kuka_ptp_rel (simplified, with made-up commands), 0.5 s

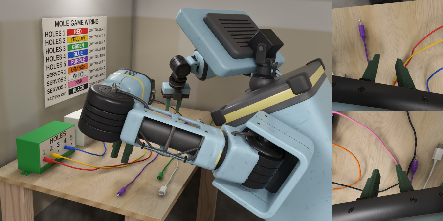R joints 149 47 -112 101 88 -86 99, 573 -312 69, 22 -23 -95, -75 -66 -2, 34. L joints 144 36 -101 114 -84 101 -27, 473 200 68, 9 31 -95, 98 -20 3, 34. Torso joints 315. Base. Camera -74 968 506, 45 -85 -30, -87 -48 6

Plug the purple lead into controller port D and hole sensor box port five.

R: PTP_REL {A1 2.13, A2 4.31, A3 -2.66, A4 7.10, A5 2.15, A6 -4.66, A7 19.78}
L: PTP_REL {A1 0.27, A2 10.07, A3 -0.86, A4 8.94, A5 3.69, A6 0.87, A7 15.97}
